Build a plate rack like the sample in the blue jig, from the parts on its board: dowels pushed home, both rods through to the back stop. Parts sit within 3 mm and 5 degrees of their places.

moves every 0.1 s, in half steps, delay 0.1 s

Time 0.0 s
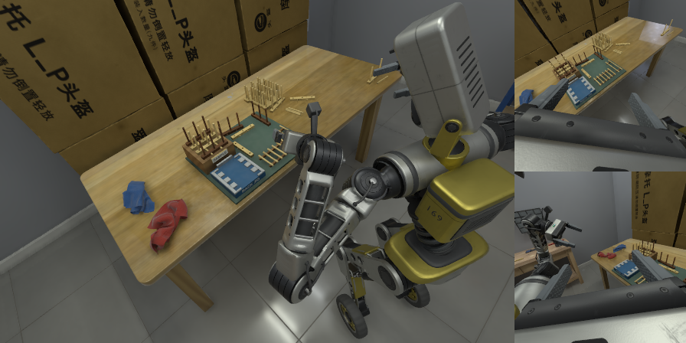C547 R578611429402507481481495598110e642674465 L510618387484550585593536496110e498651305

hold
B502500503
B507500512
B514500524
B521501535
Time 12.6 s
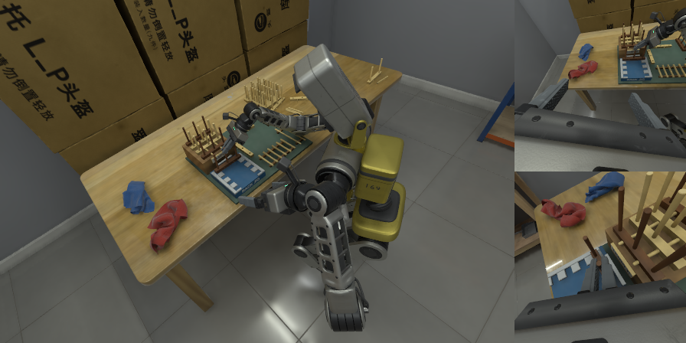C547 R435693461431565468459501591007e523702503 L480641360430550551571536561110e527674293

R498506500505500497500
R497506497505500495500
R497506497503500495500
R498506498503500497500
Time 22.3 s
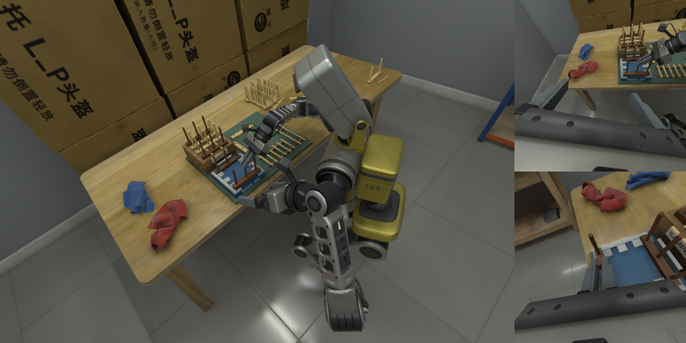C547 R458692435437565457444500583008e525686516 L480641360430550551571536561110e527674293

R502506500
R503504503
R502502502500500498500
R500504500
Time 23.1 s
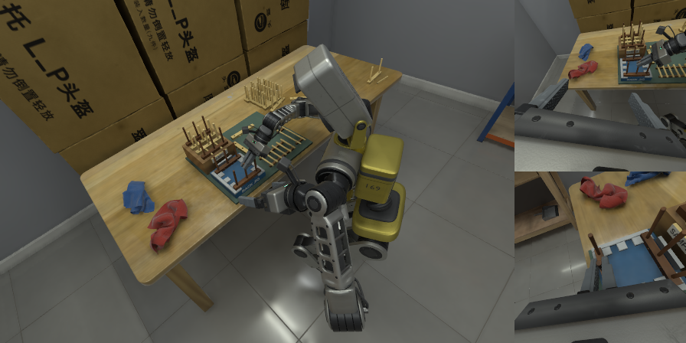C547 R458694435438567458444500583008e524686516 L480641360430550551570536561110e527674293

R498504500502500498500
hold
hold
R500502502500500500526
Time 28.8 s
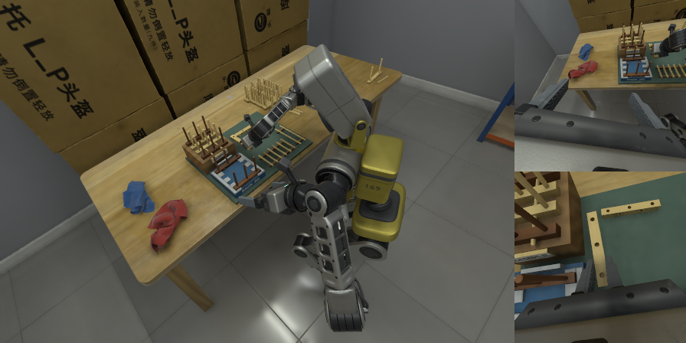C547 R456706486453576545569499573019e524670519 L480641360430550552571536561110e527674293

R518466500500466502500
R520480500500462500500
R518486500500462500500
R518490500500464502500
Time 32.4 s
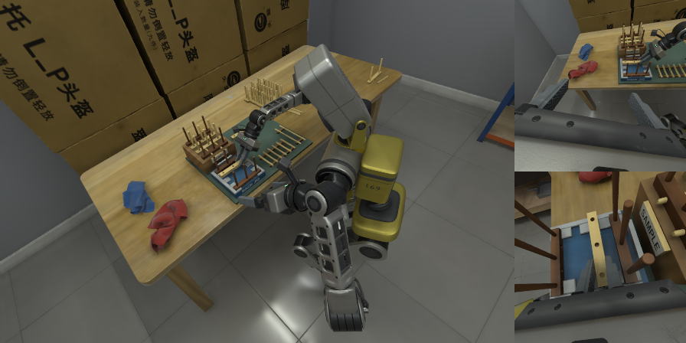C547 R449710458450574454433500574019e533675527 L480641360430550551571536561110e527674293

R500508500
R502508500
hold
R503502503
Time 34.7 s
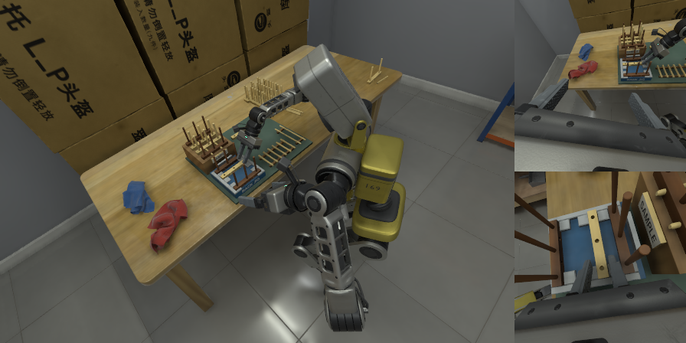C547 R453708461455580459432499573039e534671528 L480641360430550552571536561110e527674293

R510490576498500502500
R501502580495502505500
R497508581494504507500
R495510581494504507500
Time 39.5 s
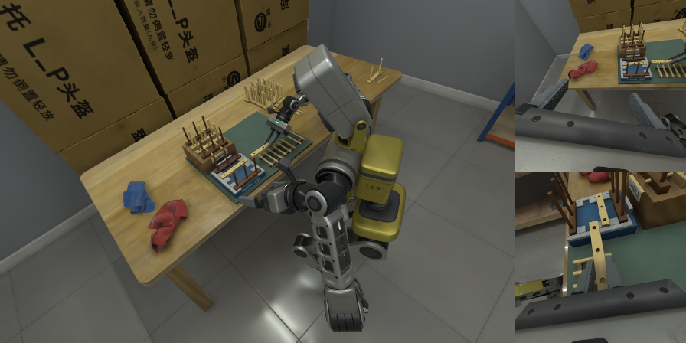C547 R481707476441561447433500574020e578676541 L480641360430550551570536561110e527674293

R432500420
R424500426e388512469
R424502428
R425504432
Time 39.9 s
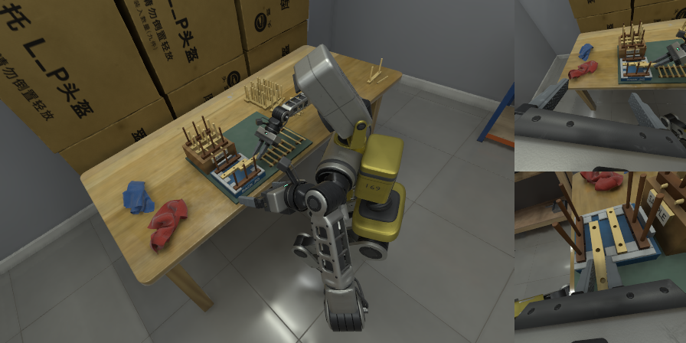C547 R467706458442561446432500574020e555680537 L480641360430550551570536561110e527674293

R440514446
R459522464
R479518483
hold
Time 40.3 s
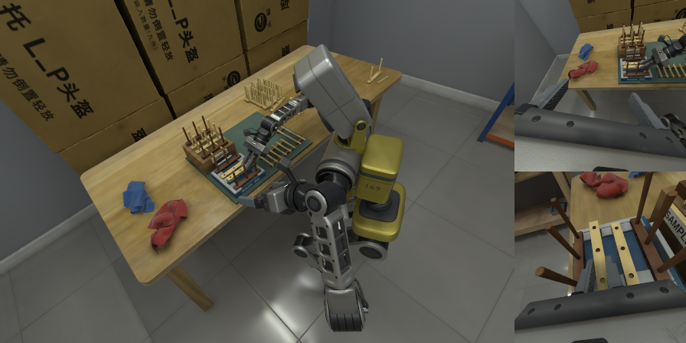C547 R455710448441561447433500574020e538683529 L480641360430550551570536561110e527674293

hold
hold
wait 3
R500504500
R500508500
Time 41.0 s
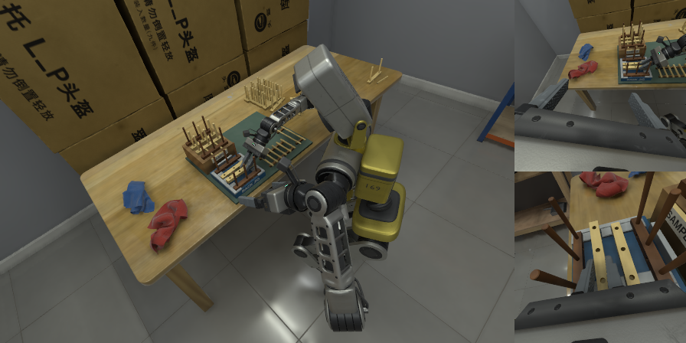C547 R455710448441561447433500574020e538683528 L480641360430550551570536561110e527674293

R500510500
R500508502502500502500
R502504502
R503502503500500500500
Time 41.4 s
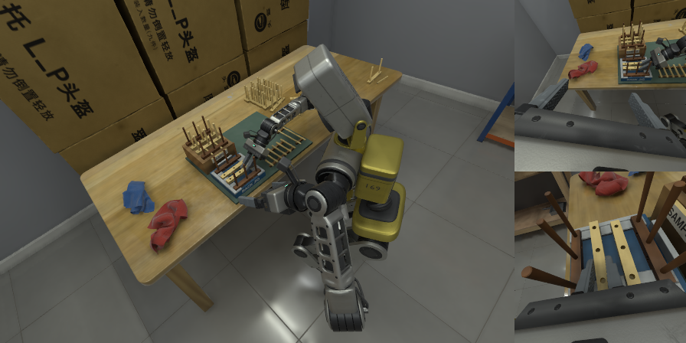C547 R455712448441560447433499574020e538684528 L480641360430550551570536561110e527674293

R503502503500500498500
R502504500
R502506500503500497500
R500506500505500495500
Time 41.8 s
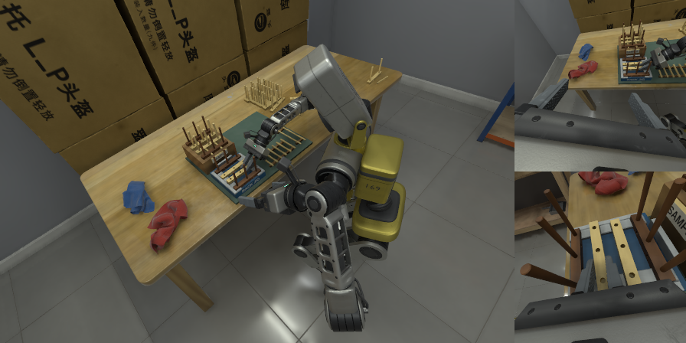C547 R455712448441561447433499574020e538684528 L480641360430550551571536561110e527674293

R500506500505500495500
R500504500503500497500
hold
hold
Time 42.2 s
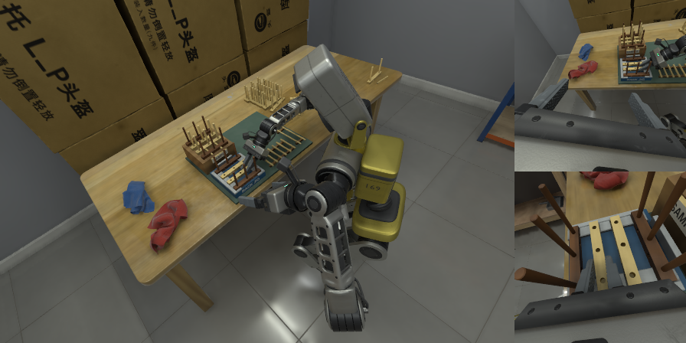C547 R455713448443564449433499574020e537683527 L480641360430550551571536561110e527674293

R500502500500500498510
hold
hold
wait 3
R512474513502502498500
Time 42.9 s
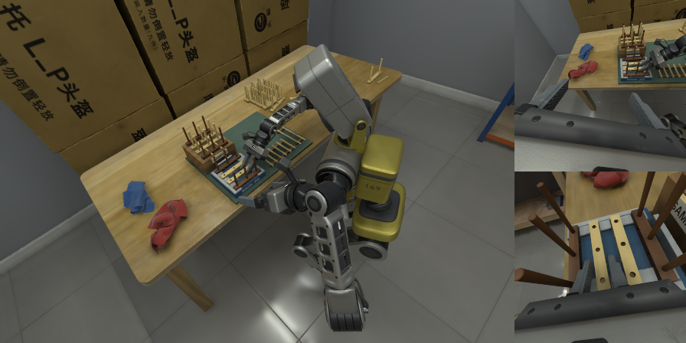C547 R455714448443565449433500574030e537683527 L480641360430550551570536561110e527674293

R524452524505506497490
R527458526508514490500
R521478525512522482500
R517490524515526479500e484460497
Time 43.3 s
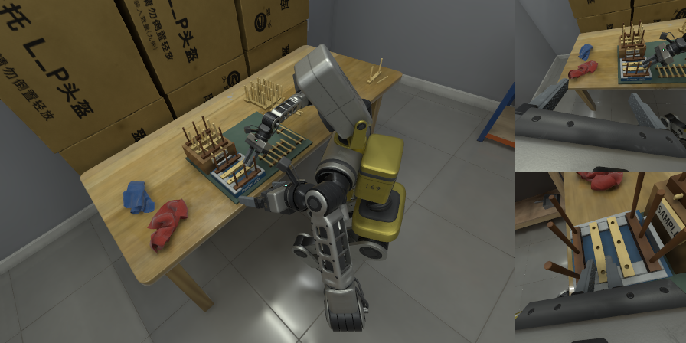C547 R459707452443569454437499578020e539678530 L480641361430550552571536561110e527674293

R516496520515526479500e479462491
R515500518513524478500
R515504518513524476500
R513504517511526476500
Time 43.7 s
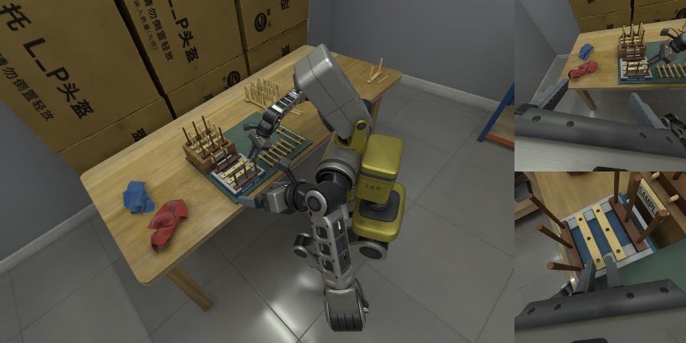C547 R463705456448581472453500588020e535671528 L480641360430550551570536561110e527674293

R513502515509526475500
R511502515509526475500
R511504515507524475500
R512506513506524475500
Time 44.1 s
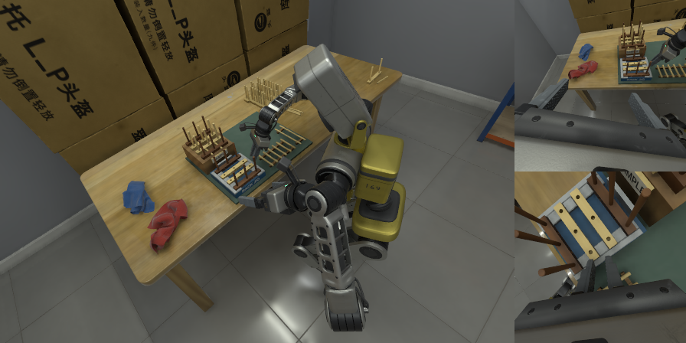C547 R466706460460591488471500596020e529666524 L480641360430550551570536561110e527674293

R512504513506526475500
R510504510506526475500
R510506510504524474500
R510506510501524476500
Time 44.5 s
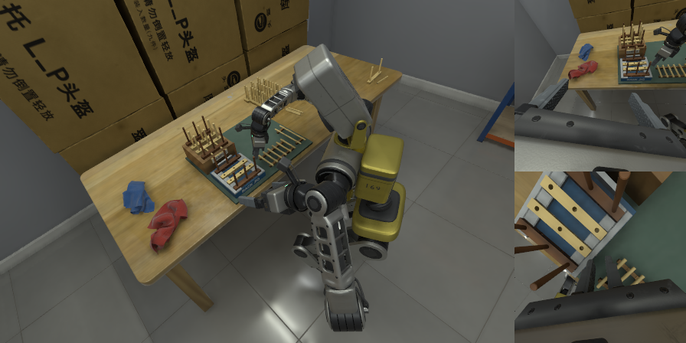C547 R468707463477597498490500599020e525663520 L480641360430550551570536561110e527674293

R508506510499526475500
R508506510499526475500
R508506510497526475500
R508508508495526474500
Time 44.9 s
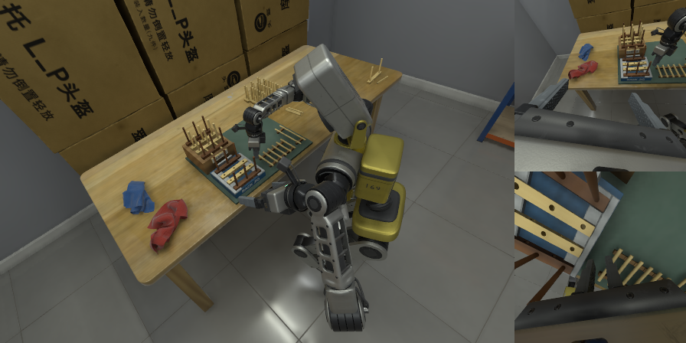C547 R470708465496600500509500600020e521663517 L480641360430550551570536561110e527674293

R508508508495524474500
R508506508495524474500
R507506508493526476500e495498493
R507508508491526476500e497488495
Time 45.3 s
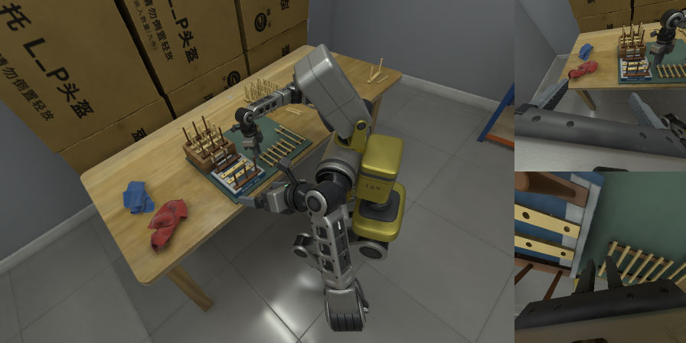C547 R472710467515599496528500596020e519664514 L480641360430550551570536561110e527674293

R507506508491524477500
R507506508491524477500
R507508508489526477500
R507506508486526479500
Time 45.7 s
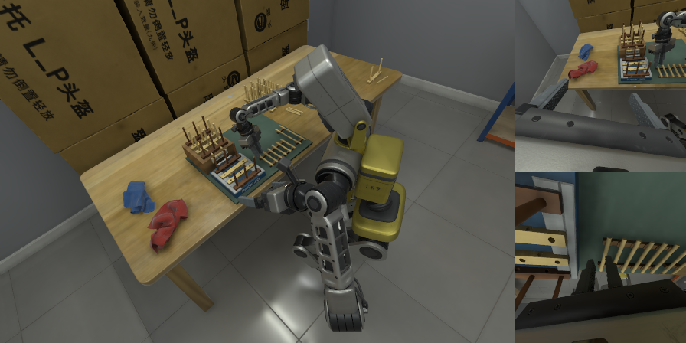C547 R473711469530594484546500589020e519664513 L480641360430550551571536561110e527674293

R507506508486526479500
R507506508486526479500
R505506505484524480500
R505506505483524482500
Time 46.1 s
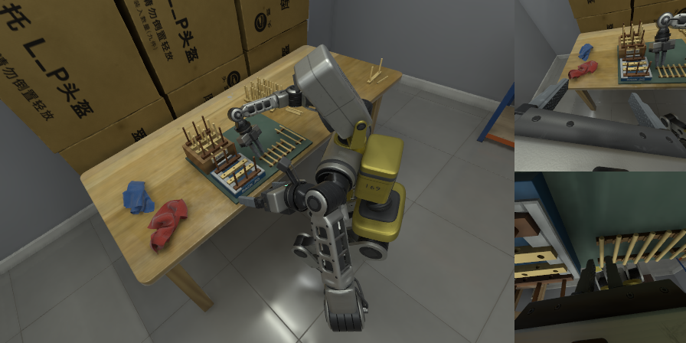C547 R475712470540586468562500578020e519668514 L480641360430550552571536561110e527674293

R505506505485524484500
R503502505490514490500
hold
R500500500
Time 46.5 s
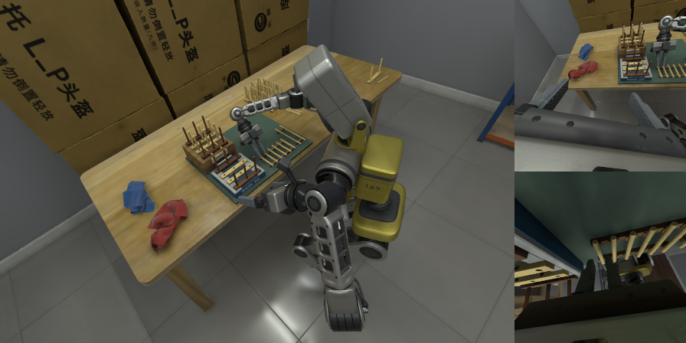C547 R476713471543577453574500568020e521672516 L480641361430550551571536561110e527674293

hold
hold
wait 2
R503514497
R506528491
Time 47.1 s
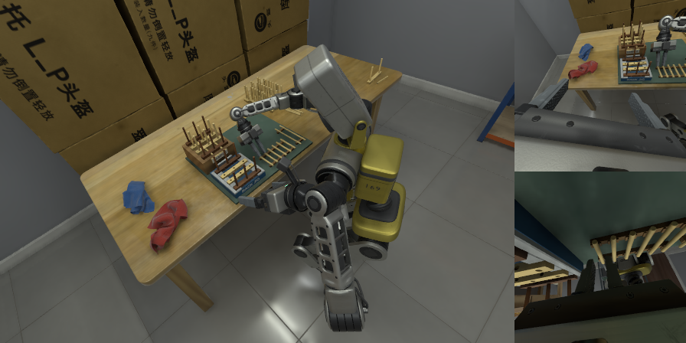C547 R476714471544576453574500568020e521673516 L480641360430550551570536561110e527674293

R508534490
R508530492
R505518495
hold
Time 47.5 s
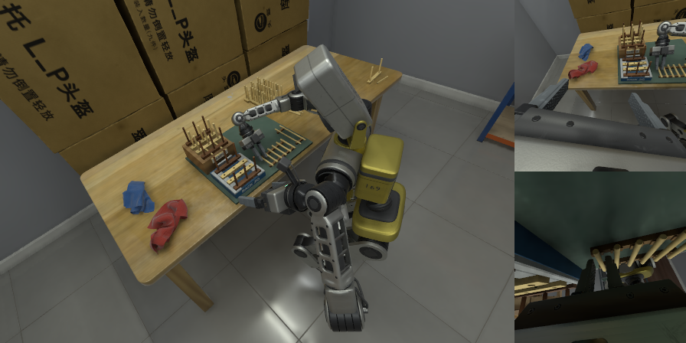C547 R477720469544576453574500568020e522676516 L480641360430550551571536561110e527674293

R500502500
R500502500500500500480
R500500500
hold
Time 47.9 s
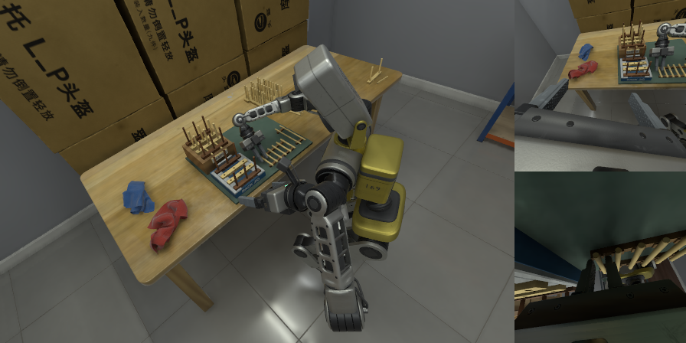C547 R477721469544577453574500568017e522676516 L480641360430550551571536561110e527674293

hold
hold
hold
R495474503505496505500
R492450507510492508500
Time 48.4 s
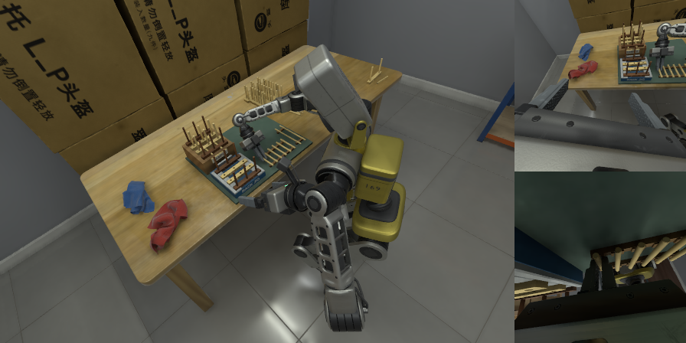C547 R477720469544577453573500568007e522676516 L480641360430550551571536561110e527674293

R492450507515486516500
R493466505518482520500
R493476503520480523500
R493480503520480523500
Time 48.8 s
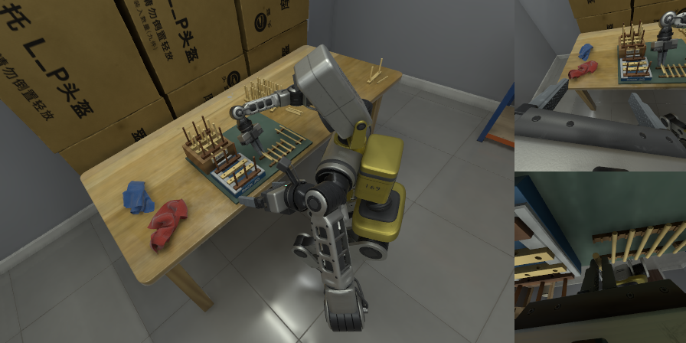C547 R476711470537587468565500576007e521668516 L480641360430550551571536561110e527674293

R495482503517480524500
R493482503517480526500
R493482503517480526500
R494480501515480526500
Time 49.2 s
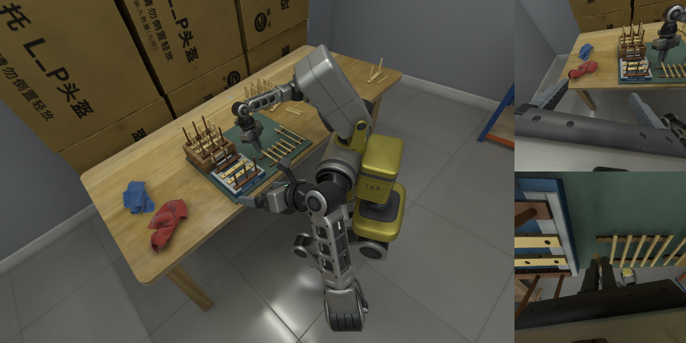C547 R474707471524596485553500585007e522662517 L480641360430550551571536561110e527674293

R494480501514480528500
R492480500514480528500
R492482500512480527500
R492482500511480527500
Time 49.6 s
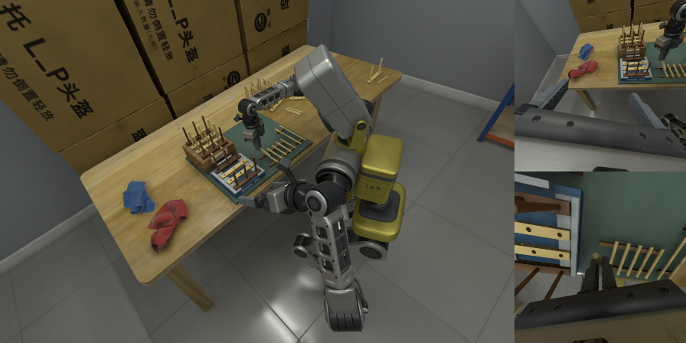C547 R473702471505600498539500592007e524657519 L480641360430550552571536561110e527674293

R490482498508478528500
R488480497508478528500
R486482497508480530500
R485482495506480530500
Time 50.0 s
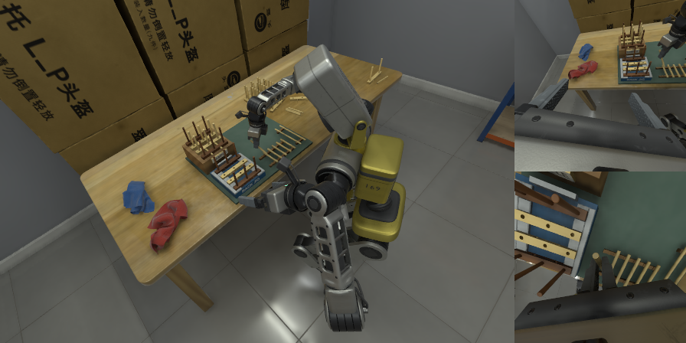C547 R470698471483598504524500597007e527654521 L480641360430550552571536561110e527674293

R483484492504478528500
R480484489502476527500
R475484484502476529500
R470486479500476529500
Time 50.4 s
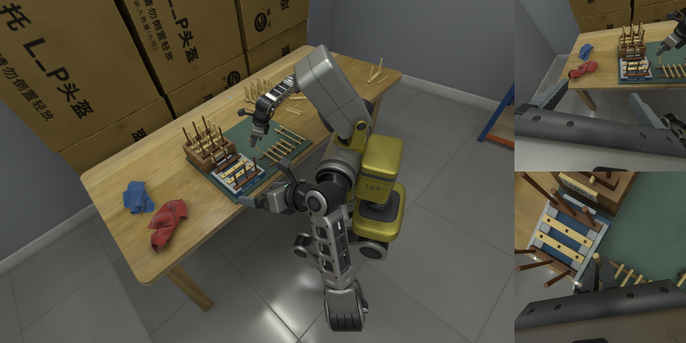C547 R466695469462592503507500600007e530654524 L480641360430550552571536561110e527674293

R457490470499474524500
R447494462499472522500
R440496454497470522500
R439498452495470521500e479514483
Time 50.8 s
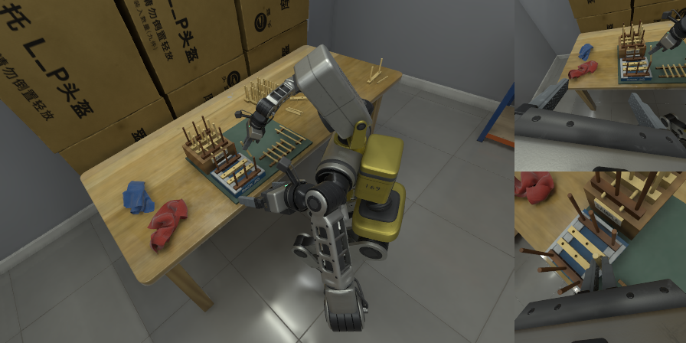C547 R456693462446584493487500599007e529656523 L480641360430550551570536561110e527674293

R439498452495470521500
R439498450493470521500
R437496451491470521500
R438498454491470521500
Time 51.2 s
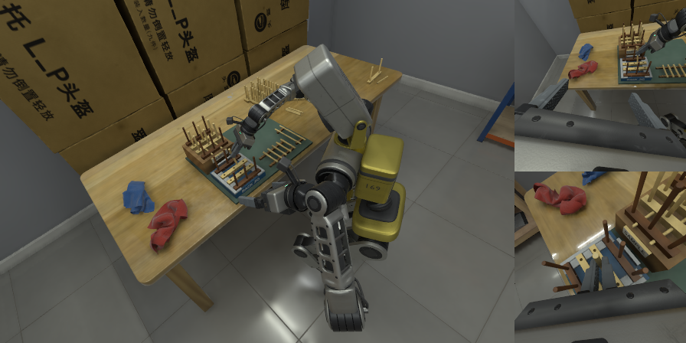C547 R443692451437574476465500594007e524660519 L480641360430550551570536561110e527674293

R450508458492476517500
R462518467493482513500
R477514483
R493506494498498502500
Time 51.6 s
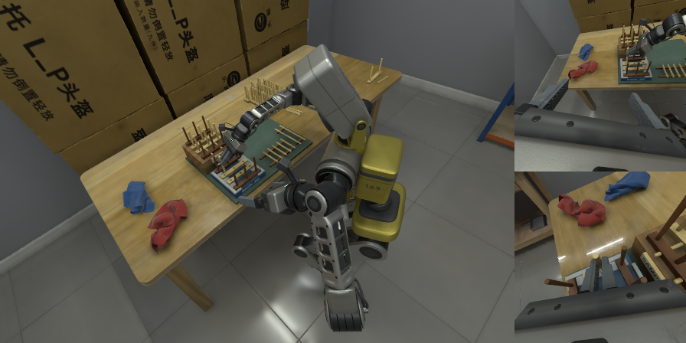C547 R433694443434565462450499586007e520667515 L480641360430550551570536561110e527674293

hold
hold
R500500502
hold
hold
R500500500
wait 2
R498506500
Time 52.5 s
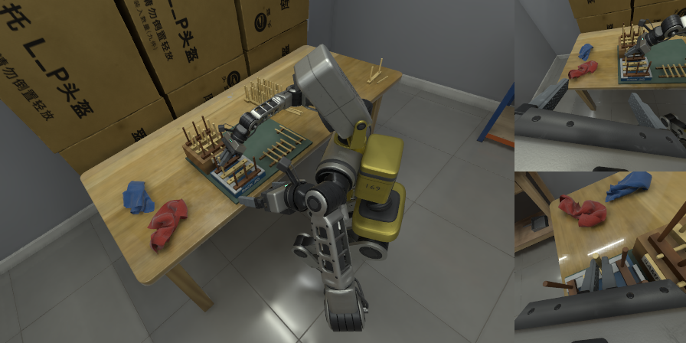C547 R432694443434565462450500586007e520667514 L480641360430550551571536561110e527674293

R498510498502500500500
R500512498
R500510500
R500510502
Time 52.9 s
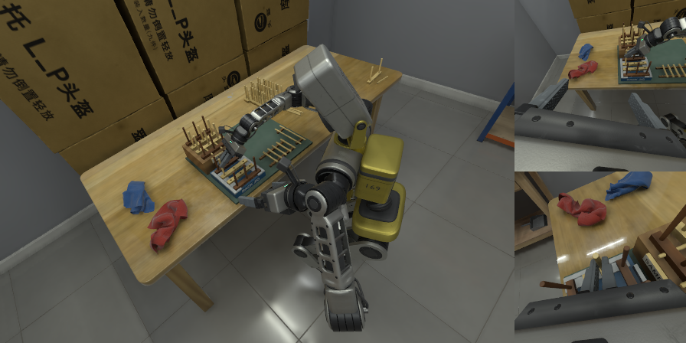C547 R432696443434565462450499586007e519668514 L480641360430550551571536561110e527674293

R500510500
hold
hold
R500510500
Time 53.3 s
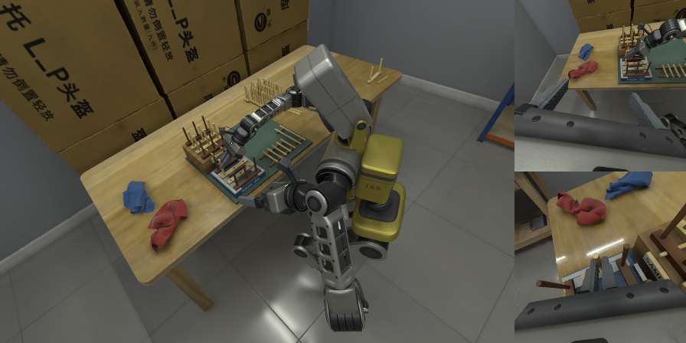C547 R432698443434565462450499586007e519669514 L480641360430550552571536561110e527674293

R500518500
R498528500500500498500
R498534500501500496500
hold
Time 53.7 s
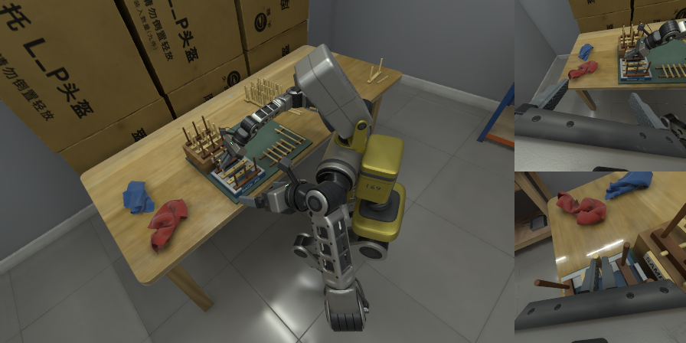C547 R432699443433564462450499586007e520670514 L480641360430549552570536561110e527674293

R498530500
hold
hold
R498528500501484494500
R500524498501470496500
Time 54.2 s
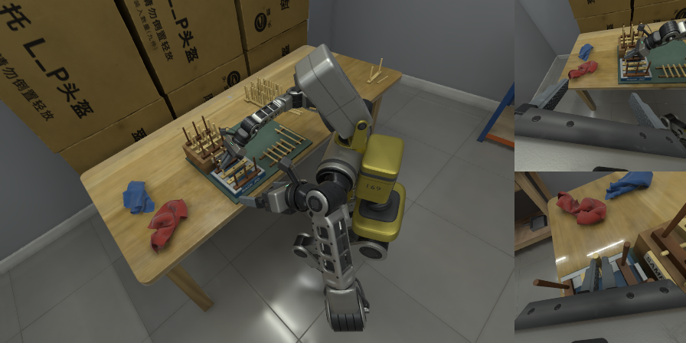C547 R432699443434564461448499586008e520670514 L481641360430549551570536561110e527674293

R500520500500466498500
R500514500502464498500
R500510498502464498500
R502506500502468498500
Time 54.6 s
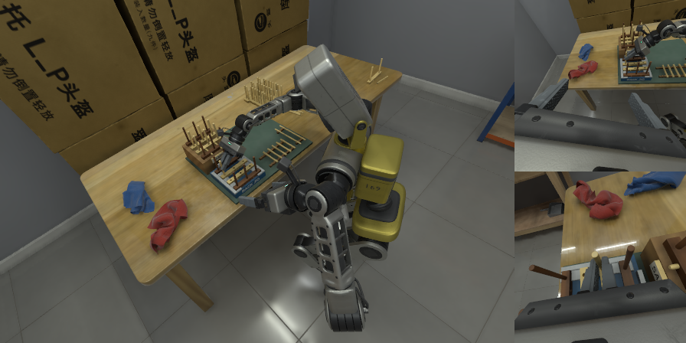C547 R432701442446564445429500570008e520673514 L480641360430549551570536561110e527674293

R502506500502492500500
R500506502502520500500e504480509
R500506502502534498500
R499506504501536496500
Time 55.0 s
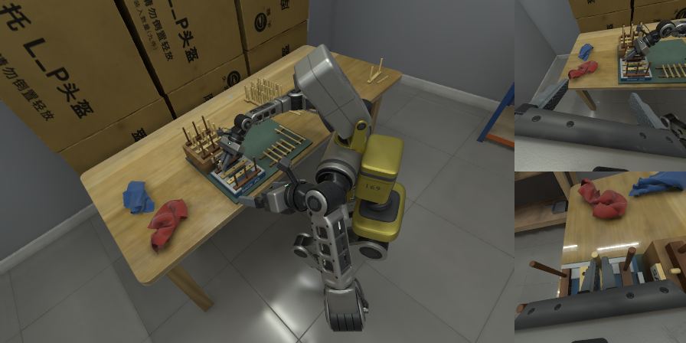C547 R432701442445564446429499571007e520673514 L480641360430549551570536561110e527674293

R499506504500534498500
R502506502500532498500
R502504502500522498500
hold
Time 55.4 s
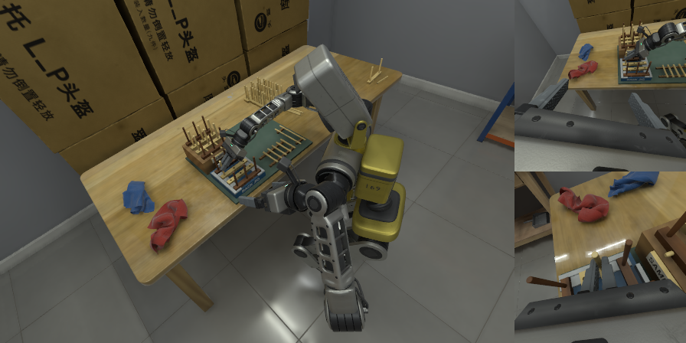C547 R432701443434564461448499585007e520669515 L480641360430550551570536561110e527674293

hold
hold
hold
R502502502500500498513
hold
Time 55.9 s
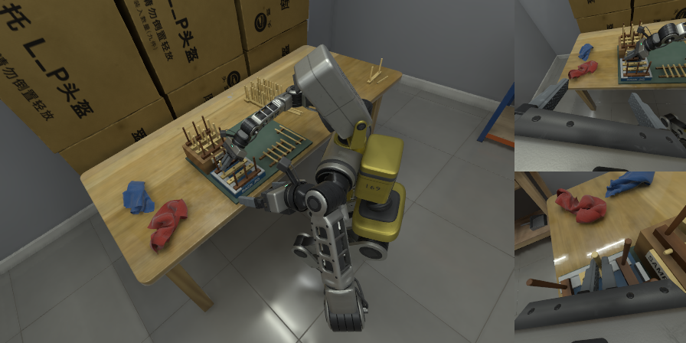C547 R432701443434564461449499586013e520668514 L480641360430550552571536561110e527674293

hold
R500496500
R500494500
hold
